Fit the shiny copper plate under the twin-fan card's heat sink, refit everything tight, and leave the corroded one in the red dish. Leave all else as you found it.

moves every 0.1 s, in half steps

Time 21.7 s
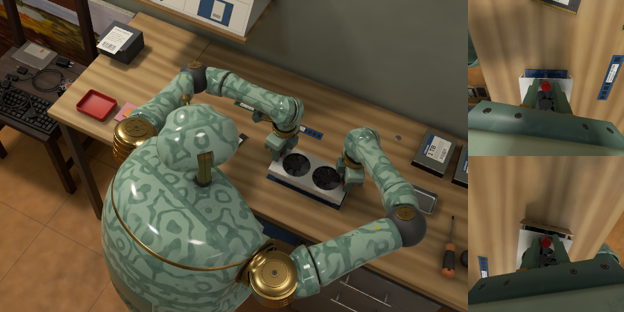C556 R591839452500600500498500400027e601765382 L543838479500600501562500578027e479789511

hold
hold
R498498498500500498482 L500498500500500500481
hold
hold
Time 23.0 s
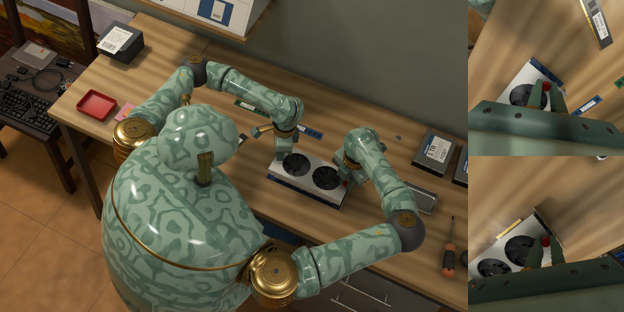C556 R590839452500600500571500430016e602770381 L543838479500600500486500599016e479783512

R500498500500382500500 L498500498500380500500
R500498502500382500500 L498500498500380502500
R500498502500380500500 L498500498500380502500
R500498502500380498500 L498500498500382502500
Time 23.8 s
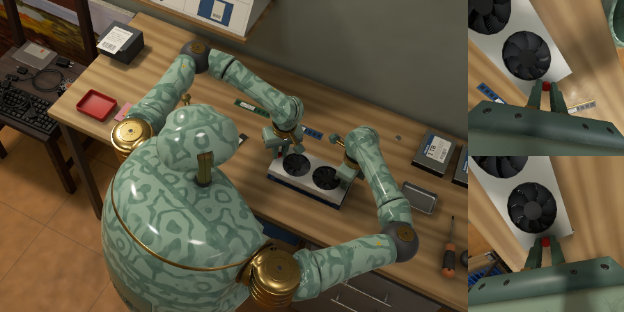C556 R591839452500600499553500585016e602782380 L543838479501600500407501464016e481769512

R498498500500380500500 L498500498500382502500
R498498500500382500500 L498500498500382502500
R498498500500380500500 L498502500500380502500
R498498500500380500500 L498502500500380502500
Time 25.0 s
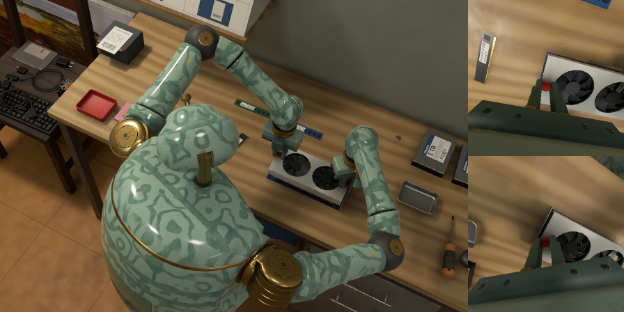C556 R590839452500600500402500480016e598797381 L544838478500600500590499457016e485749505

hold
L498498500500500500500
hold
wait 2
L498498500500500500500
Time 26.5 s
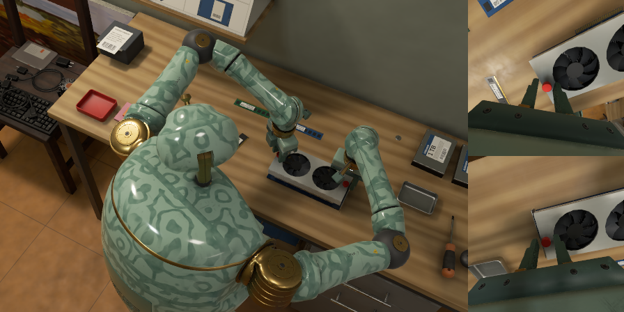C556 R591839452500600500418500557029e600791380 L543838479500600501531500405029e483757508

R498498498500618500500 L500498498498618500500
R498498500500620500500 L498498498498620500500
R498498500500620500500 L500500500500620500500
R500498500502620502500 L500500500500620498500
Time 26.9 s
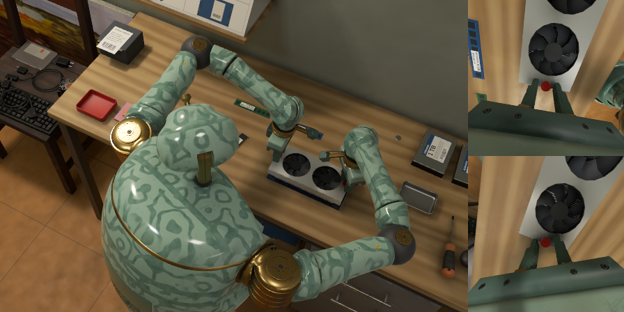C556 R590839452501600500494500600029e601785381 L543838479500600500445500417029e482765511

R500498500502618502500 L500498498500618498500
R498498498500618500500 L498498498500618500500
R498498498500620500500 L498500500500620500500
R498500500500620500500 L500500500500620500500e496526502
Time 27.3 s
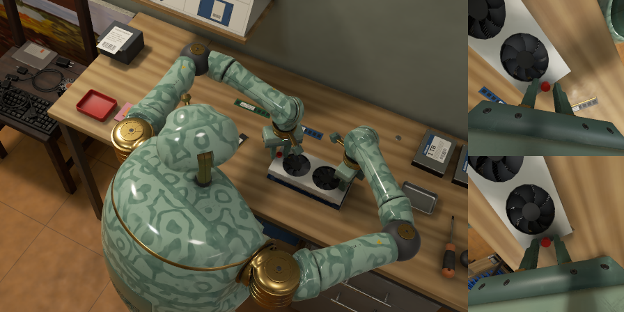C556 R591839452500600500575500567029e602779380 L543838479500600500400500492029e480772512

R498500500500616502500 L500498498500618500500
R498498500500620502500 L500498498498620500500
R500498498500618500500 L500500498498618500500
R500498500500618500500 L500500498500618498500
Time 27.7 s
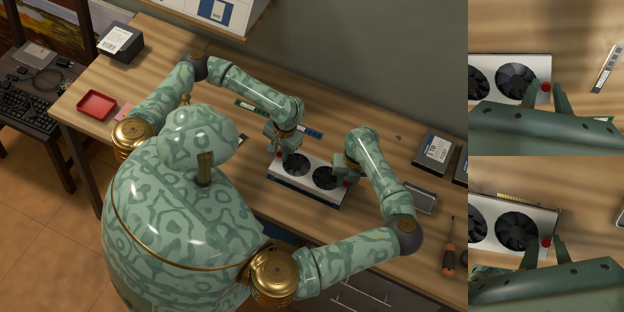C556 R591839452500600500599500484029e602773381 L543838479499600500431499572029e480779512

R498498500500620500500 L500498498500620498500
R498498498500620500500 L500498500500620498500
R500498498502620500500 L500500500500620500500
R500498500502618500500 L498500500500618500500
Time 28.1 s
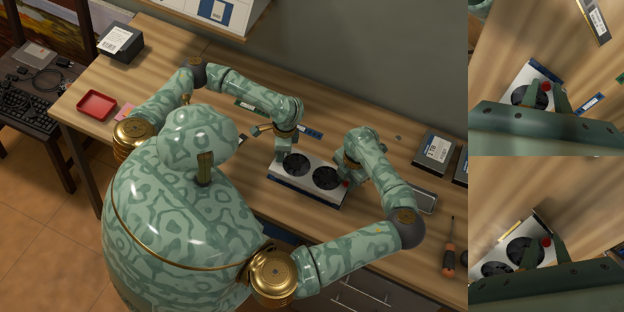C556 R591839452501600500549500413029e601767382 L543838479500600501514499599029e479786511

R498498500500610502500 L500498498498610500500
R498498500500568502500 L500498498500568500500
R500500500500524500500 L500500498500524500500
hold
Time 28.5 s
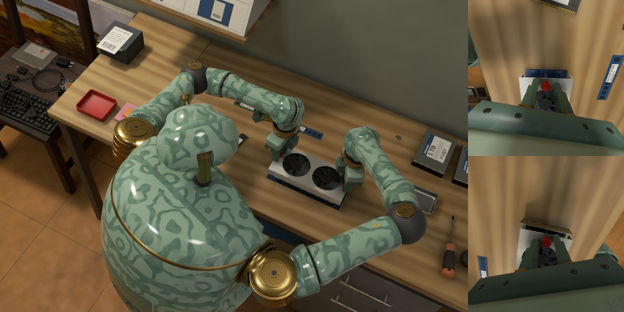C556 R591839452500600500498500400029e601764383 L543838479500600500562500578029e479790510

L498498500
R498498498500492500483 L498498500500490498484
R498498498500450500500 L498498500500450500500
R498498500500404500500 L498500500500406500500
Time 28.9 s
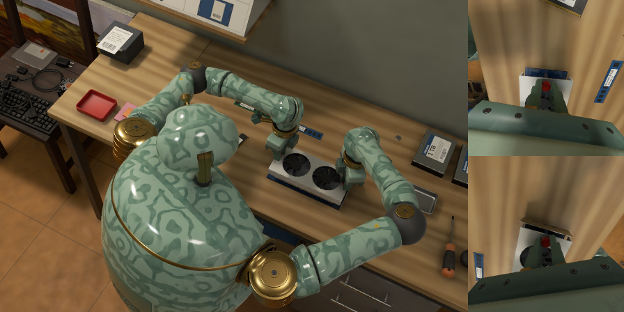C556 R591839452500600500514500401017e601765383 L543838479500600500549500587017e479788511

R500498500500386500500 L498498500500386500500
R500498500500380500500 L498500500500380502500
R500498500500380500500 L498500500500380502500
R500498500500382500500 L498500498502380502500
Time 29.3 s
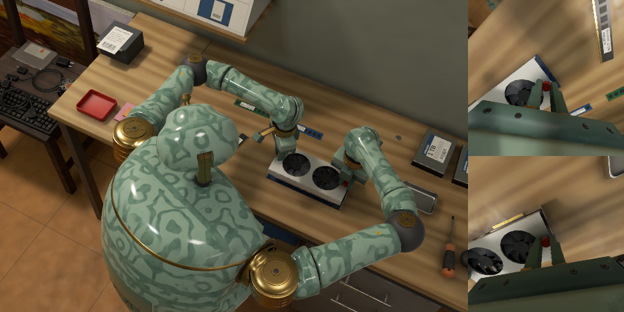C556 R591839452500600500585500447017e602771382 L543838479500600500465500593017e479781512

R498498500500380500500 L498500498502380502500
R498498500500382500500 L498500498500382502500
R498498500500382500500 L498500498500382500500
R498498500500382500500 L498500498500382500500
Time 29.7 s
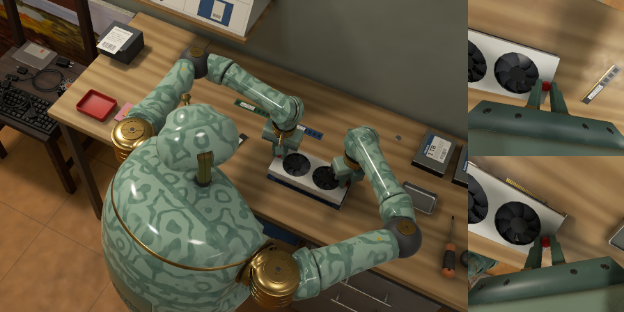C556 R591839452500600499594500534017e602778381 L543838479500600500404500529017e480774512

R498498500500382500500 L498500498500382502500
R498498500500382500500 L498500498500382502500
R498498500500382500500 L498500498502382502500
R498498500500382500500 L498500500502382502500
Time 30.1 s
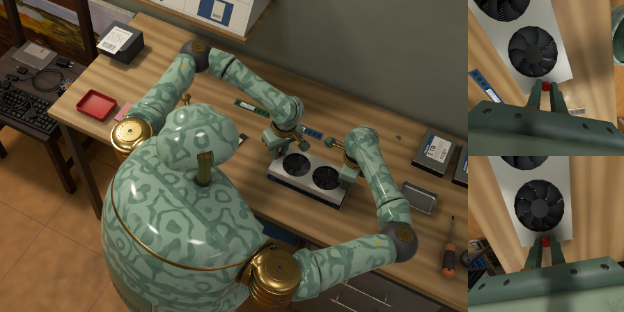C556 R591839452500600499533500595017e601783380 L543838479500600500417500444017e481767511

R498498500500380500500 L498500500500380500500
R498498498500380500500 L498500500500382500500
R498498498500380500500 L498500500500380500500
R500498498500382500500 L498500500502382502500
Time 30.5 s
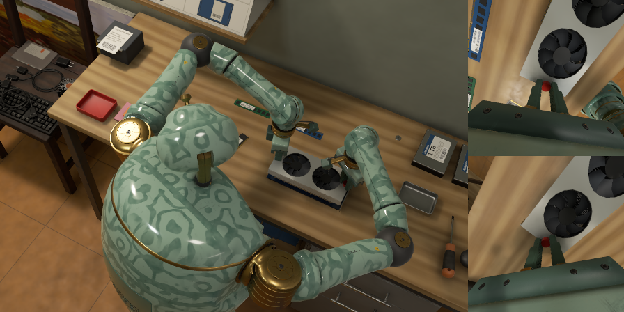C556 R591839452500600500446500584017e600789380 L543838479501600500492500400017e482760510

R500498498500382500500 L498500502502380502500
R500498498500384500500 L498500502502382500500
R500498498500382500500 L498502502502382500500
R500498498500380498500 L498502502502380502500
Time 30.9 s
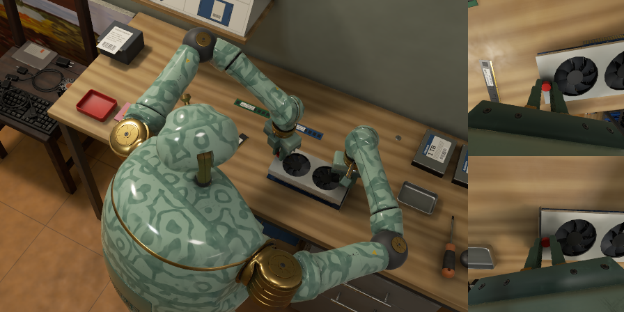C556 R590839452500600500401500511017e599795381 L543838478501600500573499432017e484752507

R500498498500382498500e490532506 L496502504502382502500
R500498498500390498500 L496502504502390502500e513458476
R502498498500432498500 L496502504502432502500
R502498498498474498500
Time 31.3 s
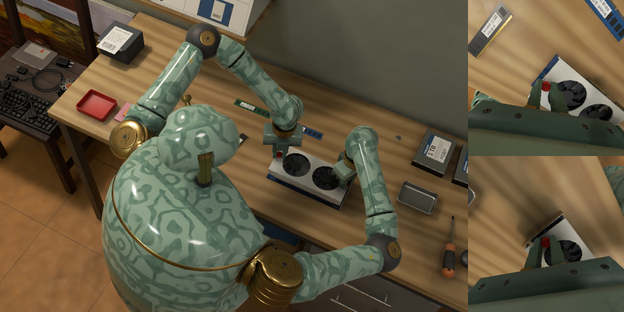C556 R590839452500600501419500441017e597801382 L544838478501600499600499499017e487745502

L496502504502496500500
hold
R502498498500502500500
L496502504502502502500
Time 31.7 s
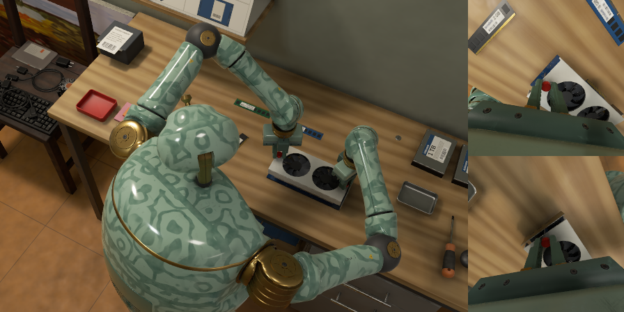C556 R590839452500600500421500439017e597801382 L544838478501600499600499501017e487745502

hold
R498498500500500500500 L498500500500500500500
hold
hold
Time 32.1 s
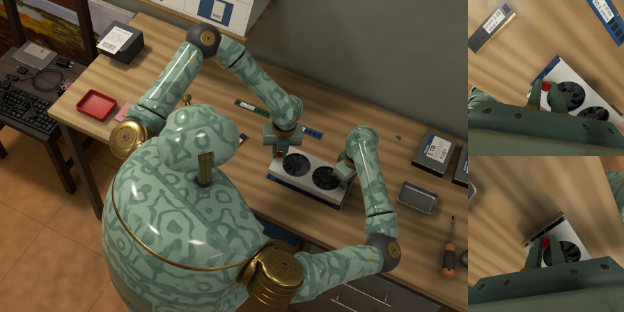C556 R590839452500600500421500439017e597801382 L544838478501600499600499502017e487744502

hold
R498498500500500500500 L498498500500500500500
hold
hold
hold
L498498500500500500500
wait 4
R500498500500552500512 L498500502502554502512
R502498500500602500500 L496500502502604502500
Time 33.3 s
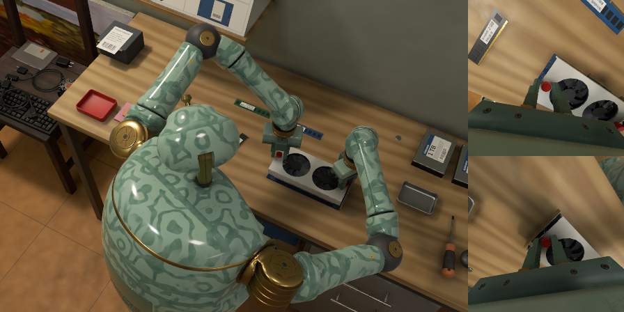C556 R590839452500600500408500461029e597799381 L543838478500600500597500476029e486746503

R502498498500618500500 L496502502500620500500
R500498498500620500500 L498500500498620500500
R498498498500620500500 L500498498498620500500
R498498500500620500500 L500498498500620500500
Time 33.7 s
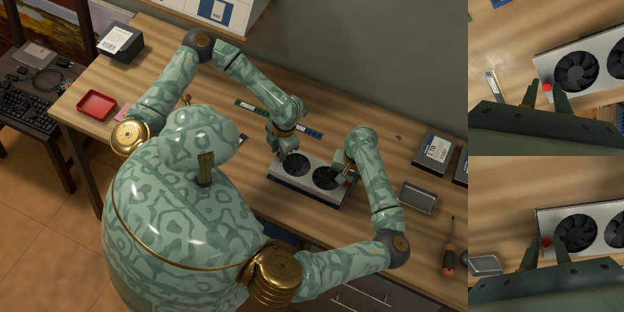C556 R590839452501600500412501548029e600793381 L543838479500600500541500409029e483755508

R500498500500618502500 L500500500500618498500
R500498498502618502500e506480498 L500500498500618498500
R500500498502618500500 L500500498500618500500
R498500500500620500500 L500500498500620500500e494528508
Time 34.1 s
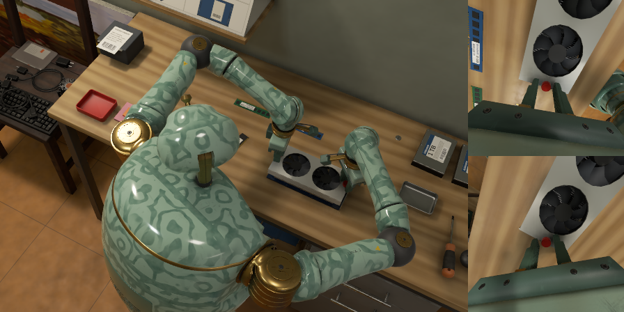C556 R591839452500600500483500599029e601787380 L543838479500600500454500411029e482763511

R498498500500618500500 L500498500498618500500
R498498500500618500500 L498498500500618500500
R500498498500620502500 L500500498500620498500
R500498500500618502500 L500500498500618498500
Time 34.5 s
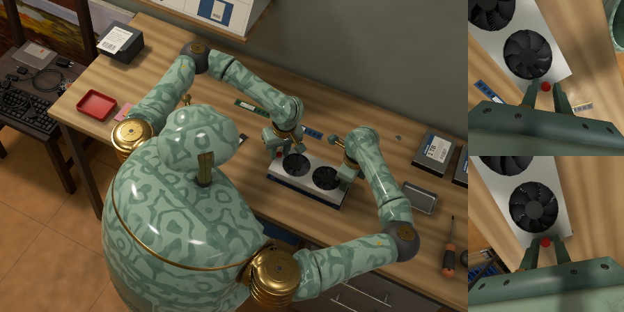C556 R591839452500600500566500575029e602781380 L543838479500600500402500480029e481770512

R498498500500618500500 L500498500500618500500
R498498500500620500500 L498498500500620500500
R498498500502620500500 L500500498500620498500
R498498500502618500500 L500500498500618498500
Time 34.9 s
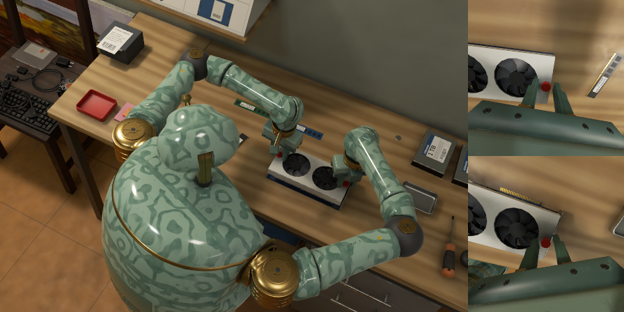C556 R591839452501600500600499495029e602775381 L543838479500600500423500564029e480777512

R498498498500620502500 L500498498500620500500
R498498498500618502500 L498498500500618500500
R500500500500618500500 L500500500500618498500
R500500500500618500500 L500500498500618498500
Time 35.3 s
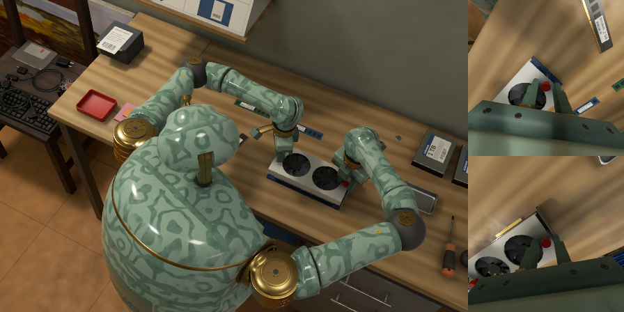C556 R591839452500600500558500419029e602769382 L543838479500600500503500600029e479785512

R498498500500616500500 L500498498500616500500
R498498498502610500500 L500498498500610500500
R498498498502570500500 L498500500500570500500
R500498500500524500500 L498500500500524500500
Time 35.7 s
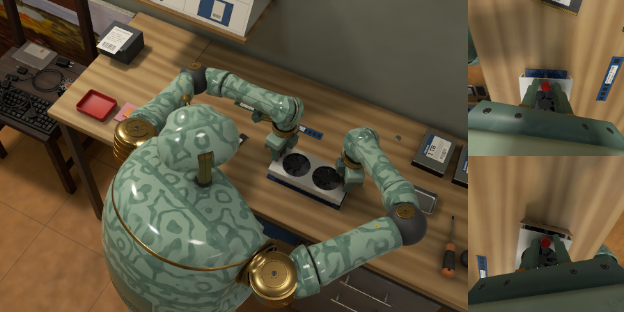C556 R591839452501600500498500400029e601764383 L543838479500600500562500579029e479790511

R500498500
hold
hold
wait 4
R500500498500450500484 L500498498500450500484
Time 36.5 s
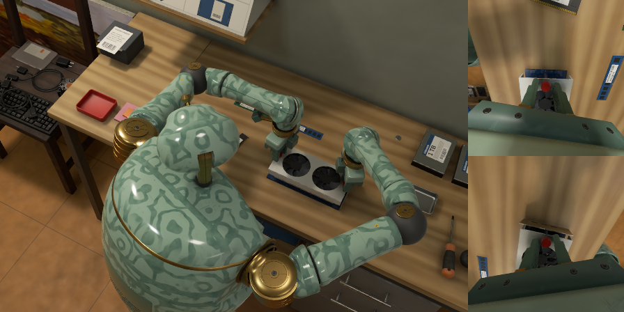C556 R591839452501600500498500400029e601764383 L543838479500600500562500579029e479790511

R500500498500400500500 L500498498500400500500
R500498498500384500500 L498500500500384500500
R500498498500382500500 L498500500500382500500
R500498498500380500500 L498500500500380502500
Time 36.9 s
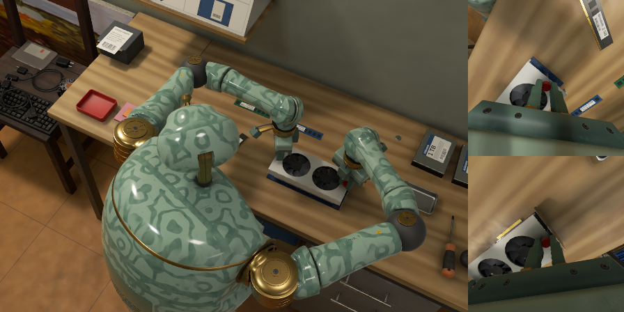C556 R591839452500600500571500430017e602770381 L543838479501600500486500599017e479784512

R500498498500380500500 L498500500500380502500
R500498498500380500500 L498500500500380502500
R500498500500382498500 L498500500500382502500
R500498498500382498500 L498500498502380502500
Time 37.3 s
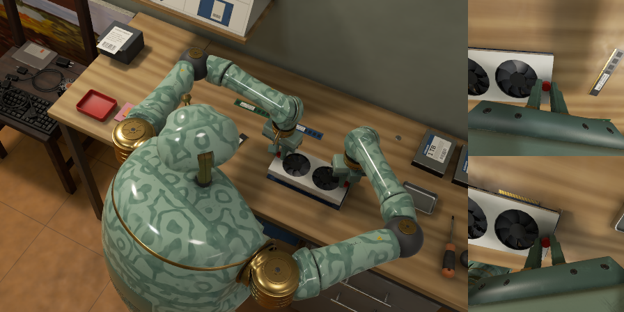C556 R590839452500600500599500512017e602776381 L543838479501600500413501550017e480776512

R500498498500382498500 L498500498502382502500
R502498498500380498500 L498500498500382502500
R502498498500382498500 L498500498500382502500
R502498498500380498500 L498500498500380502500
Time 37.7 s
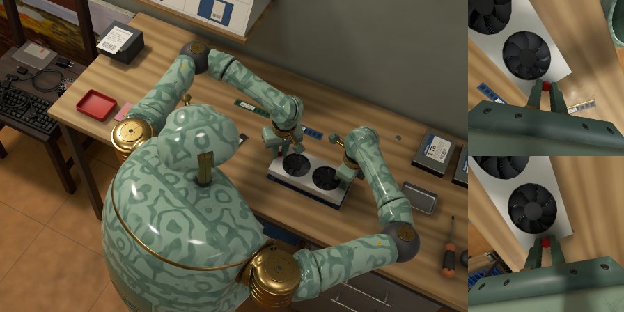C556 R590839452500600500553500585017e602782380 L543838479501600500407501464017e481769512

R502498498500380498500 L498500500500382502500
R502498500500382498500 L498500500500382502500
R502498500500382498500 L498500500502382502500
R502498500500382498500 L498500500502380502500
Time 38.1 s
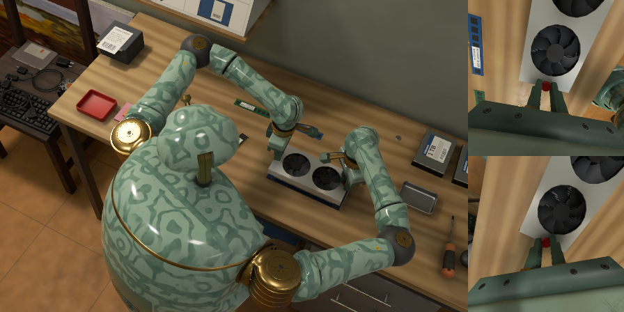C556 R590839452500600500467500594017e601788380 L543838479500600500469500405017e482762510

R502498498500380498500 L498502500500380502500
R502498498500382498500 L498502500500382500500
R502498500500382498500 L498502502502382502500
R502498500500382498500 L498502502502382502500
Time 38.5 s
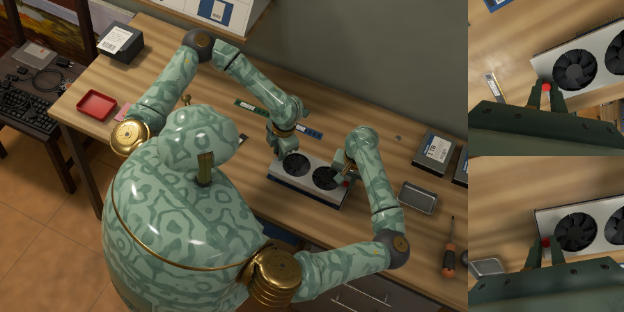C556 R590839452500600500405500532017e600793381 L543838478500600500556499417017e484754507

R502498500500382498500 L498502502502382502500
R502498500500380498500 L498502502502380502500
R502498500500388498500 L496502504502388502500
R502498498500432500500 L496502504502432502500
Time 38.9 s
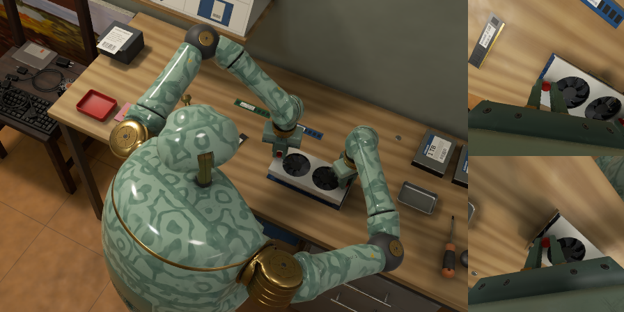C556 R590839452500600500414500449017e598799381 L544837478501600499599499489017e486746503

hold
R502498498500496498500
L496502504502500502500
hold
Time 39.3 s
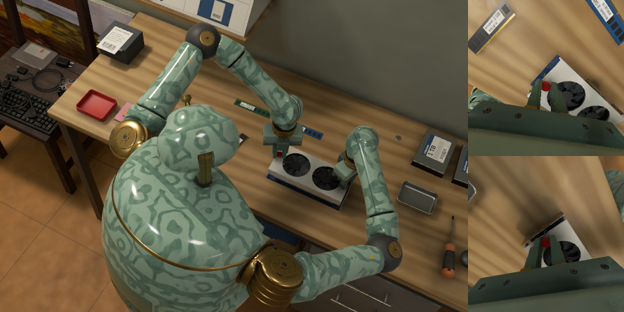C556 R590839452499600500421500439017e597800381 L544837478501600499600499501017e486745503

hold
R500498500500500500500 L500500500500500500500
hold
hold
